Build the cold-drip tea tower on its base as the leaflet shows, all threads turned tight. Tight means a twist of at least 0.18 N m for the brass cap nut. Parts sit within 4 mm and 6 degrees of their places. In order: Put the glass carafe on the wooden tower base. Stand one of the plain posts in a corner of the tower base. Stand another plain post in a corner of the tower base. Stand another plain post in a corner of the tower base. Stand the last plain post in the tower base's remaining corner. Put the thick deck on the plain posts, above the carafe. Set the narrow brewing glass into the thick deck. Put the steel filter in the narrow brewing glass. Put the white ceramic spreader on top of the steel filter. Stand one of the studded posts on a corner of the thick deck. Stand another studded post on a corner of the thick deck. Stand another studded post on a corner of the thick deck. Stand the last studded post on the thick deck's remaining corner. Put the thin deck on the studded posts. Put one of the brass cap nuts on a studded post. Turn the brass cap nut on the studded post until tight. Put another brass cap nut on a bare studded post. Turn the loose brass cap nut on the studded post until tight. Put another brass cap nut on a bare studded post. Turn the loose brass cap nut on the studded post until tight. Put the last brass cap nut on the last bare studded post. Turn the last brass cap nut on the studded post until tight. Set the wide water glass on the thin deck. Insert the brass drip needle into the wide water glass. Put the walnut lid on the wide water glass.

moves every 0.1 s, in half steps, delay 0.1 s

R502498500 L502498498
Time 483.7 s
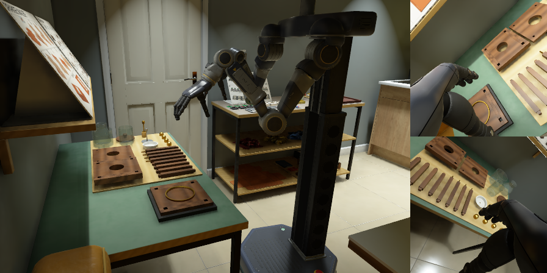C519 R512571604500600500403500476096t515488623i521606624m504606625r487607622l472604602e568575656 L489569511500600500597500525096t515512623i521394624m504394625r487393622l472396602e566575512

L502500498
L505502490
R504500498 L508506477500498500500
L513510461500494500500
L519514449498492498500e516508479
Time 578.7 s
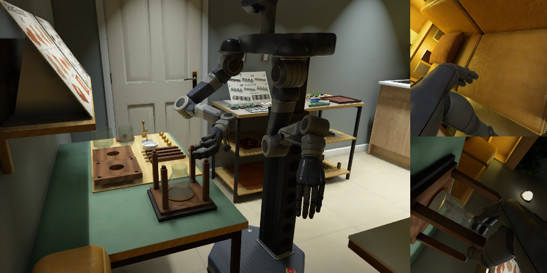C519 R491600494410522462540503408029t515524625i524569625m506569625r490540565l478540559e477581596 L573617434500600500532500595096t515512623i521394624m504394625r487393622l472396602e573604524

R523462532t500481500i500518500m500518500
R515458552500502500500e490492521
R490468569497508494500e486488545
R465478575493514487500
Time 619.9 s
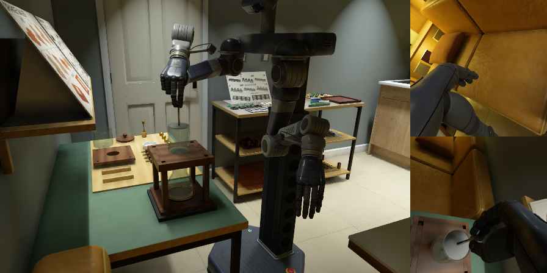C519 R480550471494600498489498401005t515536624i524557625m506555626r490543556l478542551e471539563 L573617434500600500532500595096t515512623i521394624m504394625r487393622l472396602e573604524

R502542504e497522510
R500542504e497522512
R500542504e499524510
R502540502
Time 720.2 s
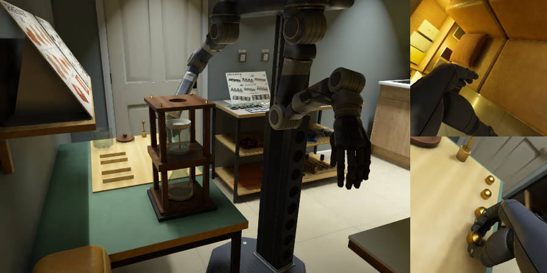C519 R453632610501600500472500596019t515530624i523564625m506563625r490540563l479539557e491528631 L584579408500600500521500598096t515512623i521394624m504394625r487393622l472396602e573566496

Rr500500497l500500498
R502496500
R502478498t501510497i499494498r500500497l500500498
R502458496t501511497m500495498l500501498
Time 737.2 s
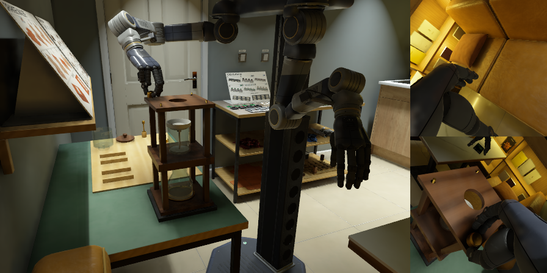C519 R457542480500600500581500442032t515523624i524571626m506571625r490540566l478539559e447495568 L584579408500600500521500598096t515512623i521394624m504394625r487393622l472396602e573565497

R502502500500418502500e520490409
R500498502502448502500
R500498504502482502500
hold
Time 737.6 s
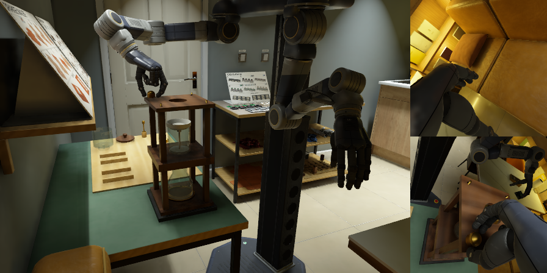C519 R457542480501600500600499495032t515523624i524571626m506571625r490540566l478539559e450495550 L584579407500600500521500598096t515512623i521394624m504394625r487393622l472396602e573566496

hold
hold
hold
R502498500500500502500t500505500i500494500m500495500
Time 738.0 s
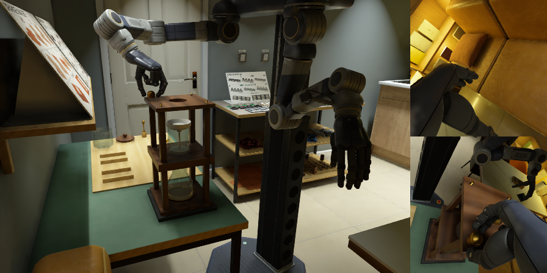C519 R457542480500600500600500496032t515523624i524571626m506571625r490540566l478539559e450495550 L584579408500600500521500598096t515512623i521394624m504394625r487393622l472396602e573566496

hold
Rt500505500i500494500m500495500
Rt500504500i500494500m500495500
Rt500499500i500494500m500495500
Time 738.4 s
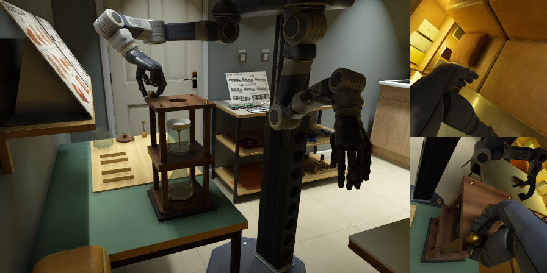C519 R457542480500600500600500496023t515527624i524565626m506566625r490540566l478539559e450494550 L584579408500600500521500598096t515512623i521394624m504394625r487393622l472396602e573566496

R500498502500502500500t500499500i500499499m500495500
R502498502500512500500t501505499i499496499m500499500
R502498502500526500500t502516496i499493498m500497498r500500498l501501498
R502498504500558502500t502520495i498491498m500495497r500500497l501501497e485504561
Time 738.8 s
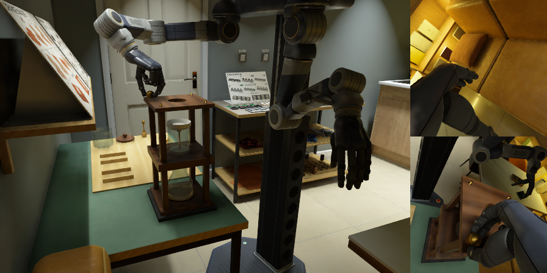C519 R457542480500600500600500492021t515526625i524562626m506562626r490540566l478539559e450494551 L584579408500600500521500598096t515512623i521394624m504394625r487393622l472396602e573566496

R502498504500588502500i498490497m500493497r500500497
R504496504498602500500t503518495i498489497m500492497r500500497l501500497e487496605
R506496503498604500500t504520494i498488496m499491496r500500497
R504496502498600500500t504522492i497487495m499490495l500501498e499472580
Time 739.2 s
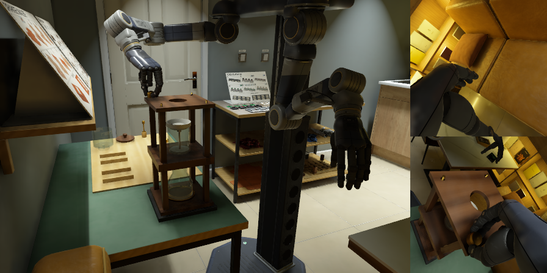C519 R457542480499600501579502438017t513529624i524562626m506562625r490540562l479539556e447495569 L584579408500600500521500598096t515512623i521394624m504394625r487393622l472396602e573566496

R502496498498594500500t505523492m499489495r500501497l500500498e505438561
R502496498498584500500m500490496l500501498
R502496500498572502500r500501497l500501498e513416515
R500496500498566502500
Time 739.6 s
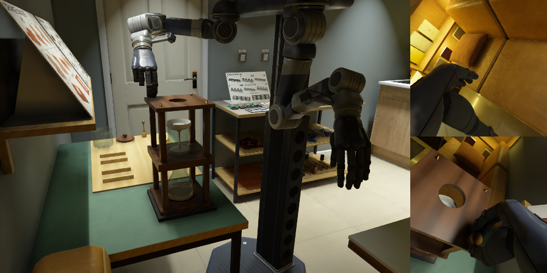C519 R457542480500600501513501401017t514530624i524562626m506562625r490541559l479540553e448478582 L584579408500600500521500598096t515512623i521394624m504394625r487393622l472396602e573566496

R500496500498566500500e511448489
R502496500498566500500r500501498l500501499e502490482
R500496502500568500500e494516475
R500496502500574500500e493512461
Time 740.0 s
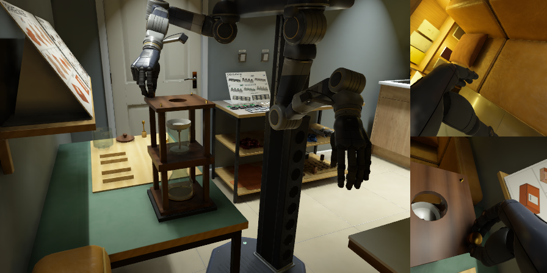C519 R457542480499600501471500404017t514530624i524562626m506562625r490542557l478541552e450472580 L584579408500600500521500598096t515512623i521394624m504394625r487393622l472396602e573566496

R502496502498582500500
R504496500500590502500e505486418
R504498500500598502500
R504498502500604502500e520496393
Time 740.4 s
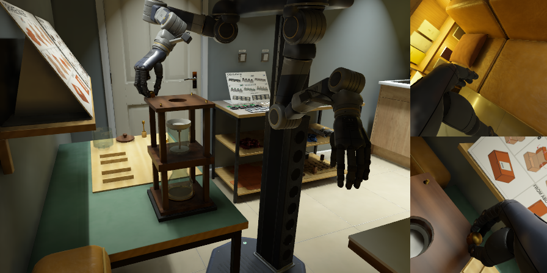C519 R457542480500600500421500438017t514530624i524562626m506562625r490542556l478542551e449473568 L584579408500600500521500598096t515512623i521394624m504394625r487393622l472396602e573566496

R504498502502606500500
R504498502502606500500e527516402
R502500504502604500500e536502409
R502500504502602500500e545480420
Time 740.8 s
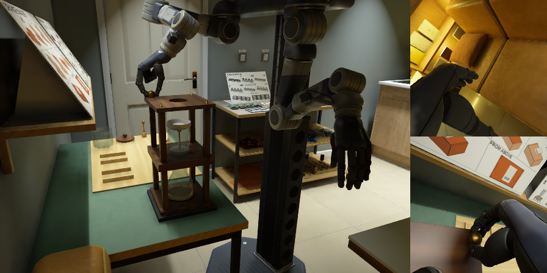C519 R457542480499600499401499513017t514530624i524562626m506562625r490542556l478542551e454474547 L584579408500600500521500598096t515512623i521394624m504394625r487393622l472396602e573566496

R502498504500596500500e546474432
R500498502500580500500e537484449
R500498502500546500500
hold
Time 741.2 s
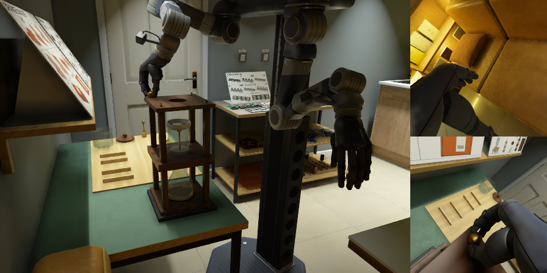C519 R457542480499600500433499574017t514530624i524562626m506562625r490542556l478542551e462470532 L584579408500600500521500598096t515512623i521394624m504394625r487393622l472396602e573566496

hold
hold
hold
Rt505522493i498487496r500501500
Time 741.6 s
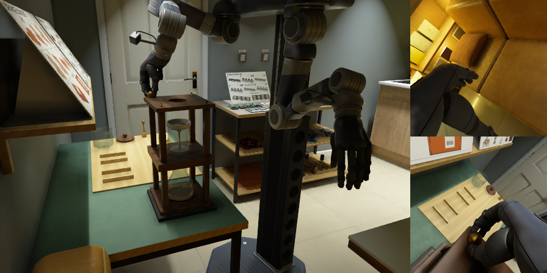C519 R457542480499600500437499578017t514530624i524562626m506562625r490542556l478542551e463470531 L584579408500600500521500598096t515512623i521394624m504394625r487393622l472396602e573566496

R500498502500498500500t502511497i499494498m500495498
R500498502500494500500t499500500i499500500m500501500r500499500
R502494504500486500500t500498500i500502500m500502500r500499500
R504490504500474500500t500498500i500503500m500503500
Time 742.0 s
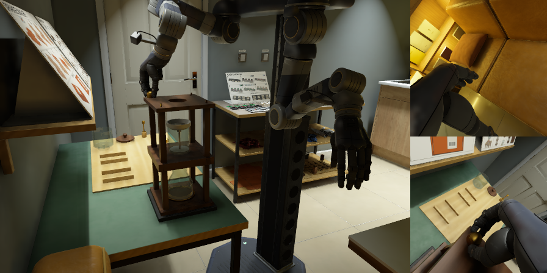C519 R457542480499600501435499576020t514528625i524563626m506563625r490542556l478542551e463470531 L584579408500600500521500598096t515512623i521394624m504394625r487393622l472396602e573566496

R504492504500444500500t500497500i500503500m500503500e493470532
R504496504500414498500t500494500i500507500m500507500r500499502l500499502e485462551
R503496506500400498500t501496500r500499504l501498503e472478568
R502496504500398500500i500504499l501498506e457510582
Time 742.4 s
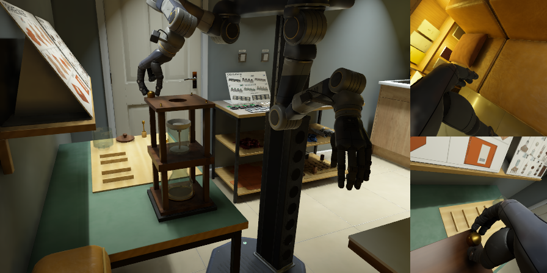C519 R457541480500600501406499535030t514523625i524569626m506569625r490541557l478541552e461465538 L584579408500600500521500598096t515512623i521394624m504394625r487393622l472396602e573566496

R498498502500400500500m500501500r500499506l500500504
R498498502500400500500l500500503
R500496500500398500500r500500504l500500502
R502498500500400498500r500500502e481512601
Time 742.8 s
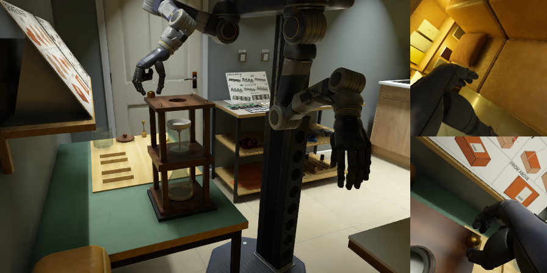C519 R457541480499600501409500459034t515522624i524571625m506571625r490540564l478540557e453466557 L584579408500600500521500598096t515512623i521394624m504394625r487393622l472396602e573566496

R502498502500408498500r500500502l500500501
R502498502498416500500e491524574
R502500502498422498500l500499501
R502502502500426498500
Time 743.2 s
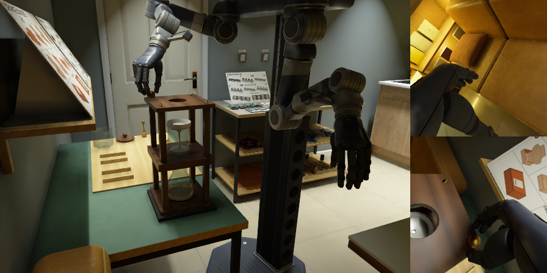C519 R457540480499600501456500410034t515522624i524571625m506571625r490540566l478540559e450469576 L584579408500600500521500598096t515512623i521394624m504394625r487393622l472396602e573566496

R502502500500430498500
R502500502500430500500l501500500e491552513
R502500504500430500500
R502500502500428500500e491564487
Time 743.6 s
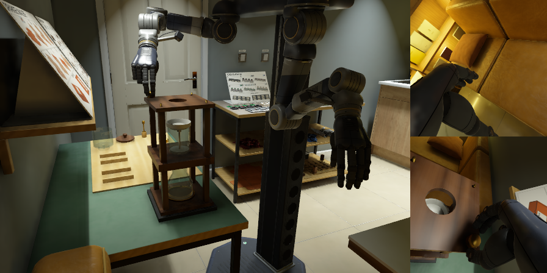C519 R457541480499600501508501400034t515522624i524571625m506571625r490540566l479539559e448480583 L584579408500600500521500598096t515512623i521394624m504394625r487393622l472396602e573566496

R502502502500420500500
R500502502500408500500e495552443
R500504500500398500500
R500502500502396500500e505512398
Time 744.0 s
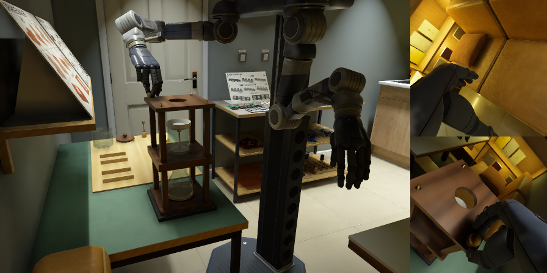C519 R457541480499600500566500425034t515522624i524571625m506571625r490540566l479539559e447493576 L584579408500600500521500598096t515512623i521394624m504394625r487393622l472396602e573566496

R500502500502398500500 L502500500
R500502500502398502500
R502504502502404502500e529486394
R502502504502414502500
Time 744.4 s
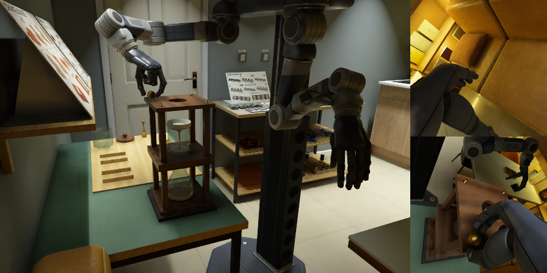C519 R457542480500600500600500493034t515522624i524571625m506571625r490540566l479539559e449495554 L584579408500600500521500598096t515512623i521394624m504394625r487393622l472396602e573566496

R502500504502442502500
R502498502502476502500
hold
hold
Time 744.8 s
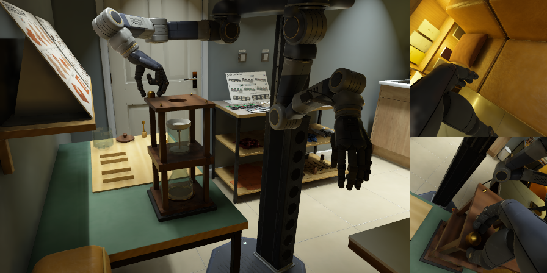C519 R457542480500600500596500528034t515522624i524571625m506571625r490540566l479539559e454493541 L584579408500600500521500598096t515512623i521394624m504394625r487393622l472396602e573566496

hold
hold
R500500504498500500500t500505500i500496500m500495500
hold
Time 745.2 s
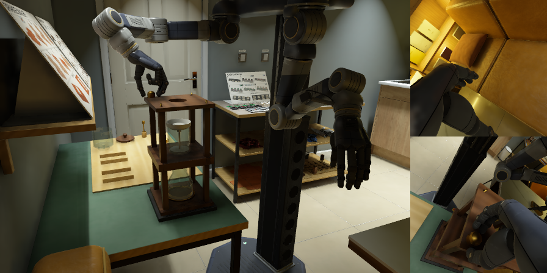C519 R457542480500600501596500527033t515523624i524571625m506571625r490540566l479539559e454493541 L584579408500600500521500598096t515512623i521394624m504394625r487393622l472396602e573566496

Rt500505500i500496500m500495500
Rt500505500i500496500m500495500
Rt500504500i500496500m500495500
R502498502500502500500t500499500i500496500m500499500
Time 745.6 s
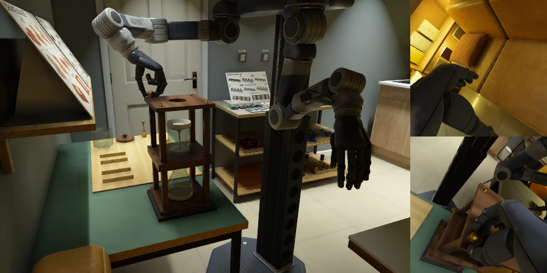C519 R456542480500600500596500527021t515529625i524565625m506564626r490540566l479539559e454493541 L584579408500600500521500598096t515512623i521394624m504394625r487393622l472396602e573566496

R502498502500510500500i500496500
R502500504500526500500t500506499i500499500m500497499
R502500504500558500500t501516496i499497499m500493497r500500498l500500498e477502556
R502498504498588500500t502520495i499495498m500491497r500500497
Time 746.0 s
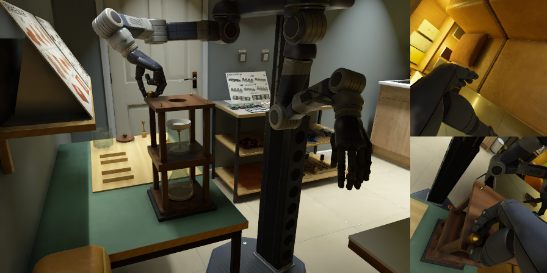C519 R457542480500600500599500512020t514529625i524563625m506564626r490540566l479539559e452494544 L584579408500600500521500598096t515512623i521394624m504394625r487393622l472396602e573566496

R502496504498600500500t503518494i499493497m500490496l501500497
R504496504498602500500t503519494i498491497m500489496r500500497e481506605
R506496503498604500500t503521493i498490497m499488495r500500497l501500498
R504496500498602500500m499487495l500500498e496480592
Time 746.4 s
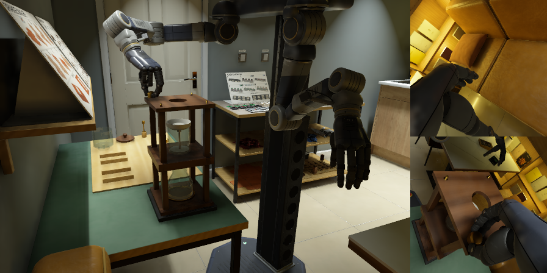C519 R457542481499600501581501441017t515531624i524563625m507564626r491540562l480539556e447495565 L584579408500600500521500598096t515512623i521394624m504394625r487393622l472396602e573567496

R502496500498598500500t503522492r500500497l500500498
R502496498498592500500l500500498e507432555
R502494498498582500500r499500497l500501498 Le500494504
R500494500498572500500
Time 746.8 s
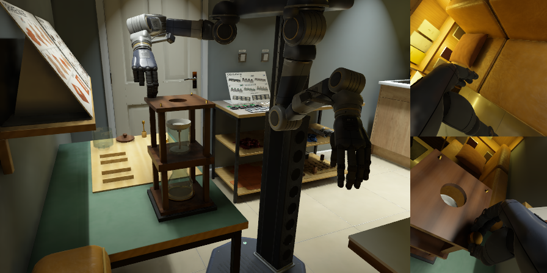C519 R457542480499600501522501402017t515531624i524563625m506563626r491540559l479539553e447486581 L584579408500600500521500598096t515512623i521394624m504394625r487393622l472396602e573567496

R500496500498568500500e512434495
R502496500498566500500r500501499l500501499e505472488
R502496500500568500500e496510482
R500496500500570500500e493518471
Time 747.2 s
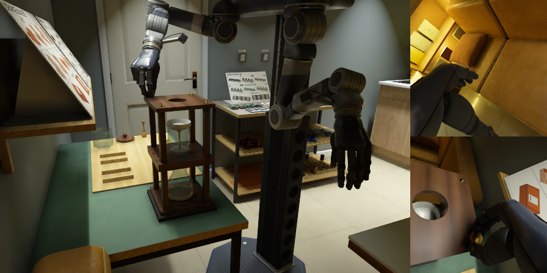C519 R457542480500600500472500404017t515531624i524563625m506563626r490540557l478541552e449473581 L584579408500600500521500598096t515512623i521394624m504394625r487393622l472396602e573566496

R500496502498578500500r500501499l500501499
R502498502498590500500e505482426
R504498502500598500500
R506498503502600500500r500502499e515492395
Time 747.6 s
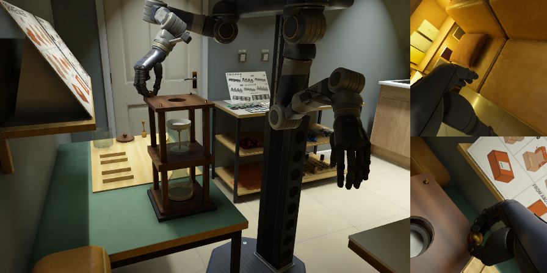C519 R456542480500600499421500439017t515531624i524563625m506563626r490541556l478542551e449473571 L584579408500600500521500598096t515512623i521394624m504394625r487393622l472396602e573566496

R504500500502602500500
R502500502500604500500e525510398
R502500504502604500500
R502500504502604498500e535500417
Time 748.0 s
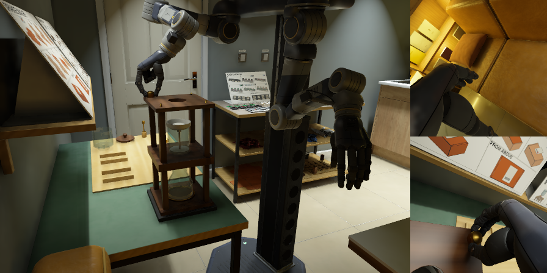C519 R457542480499600499401500512017t515531624i524563625m506563626r490543556l478542551e453474550 L584579408500600500521500598096t515512623i521394624m504394625r487393622l472396602e573566496

R502500504502598498500e545476426
R500498504502590500500e544474440
R502498502500566500500e532484459
R500498502500530500500
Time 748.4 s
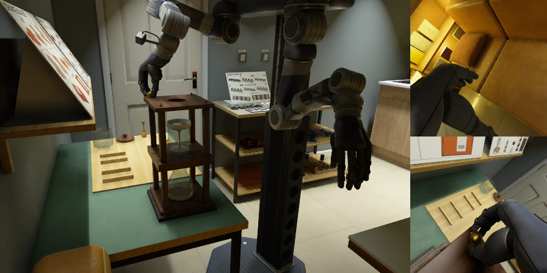C519 R456543480499600500432500573017t515531624i524563625m506563626r490543556l478542551e461471534 L584579408500600500521500598096t515512623i521394624m504394625r487393622l472396602e573566496

hold
hold
hold
hold
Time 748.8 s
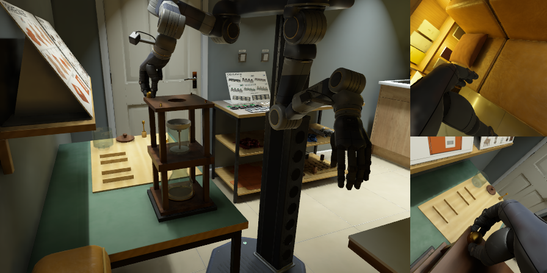C519 R456543480500600500437499578017t515531624i524563625m506563626r490543556l478542551e463470532 L584579408500600500521500598096t515512623i521394624m504394625r487393622l472396602e573566496

R502498502498498500500t502516495i499492498m500490496
R502496502498494500500t501505499i500497500m500497499
R502492504500486500500t500499500i500501500m500501500
R504490504500474500500t499498500i500502500m500502500
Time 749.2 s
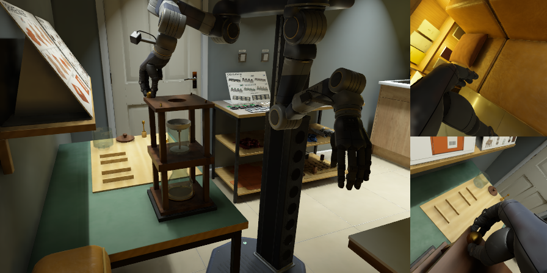C519 R456542480500600500435500576019t515530625i524564626m506564626r490543556l478542551e462470532 L584579408500600500521500598096t515512623i521394624m504394625r487393622l472396602e573566496

R504492504500444500500t499498500i500503500m500503500e493470530
R504496504500416500500t500497500i500504500m500504500e486464549
R504498504500404500500t500494500i499505500m500506500r500498504l500498504
R504498504500400500500t500495500l500499503e459510579
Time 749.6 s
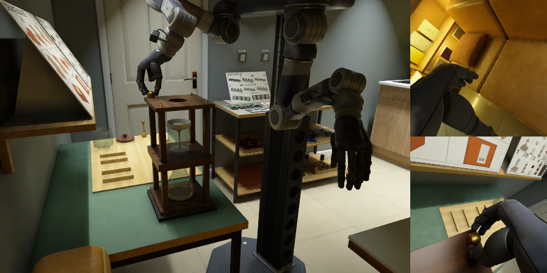C519 R457541480500600500407500536026t515527625i524568626m506568626r490543556l478542551e461465539 L584579408500600500521500598096t515512623i521394624m504394625r487393622l472396602e573566496

R500498504500400500500r500498507l501498505e454528590
R496498502498402500500m500500499l500500503
R498496500498402500500r500500504l500500503e477504598
R500496500500404500500r500500502l500500502
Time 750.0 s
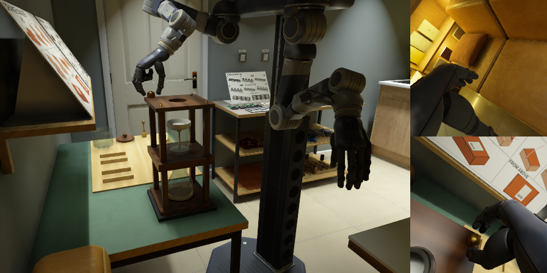C519 R456541480500600500408500461033t515523625i523571626m506571625r490540563l478540556e452467558 L584579408500600500521500598096t515512623i521394624m504394625r487393622l472396602e573566496

R502498502500408500500r500500502e488516589
R504500502498414500500l501499502
R502502502498422500500e495526558
R500502502500428498500
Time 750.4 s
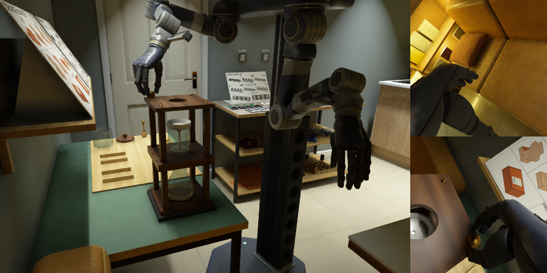C519 R457541480499600500453500412033t515523625i523571626m506571625r490540565l479539559e450470576 L584579408500600500521500598096t515512623i521394624m504394625r487393622l472396602e573566496

R502500500500432498500
R502500500498432500500
R502502502500430500500
R502502504500428500500
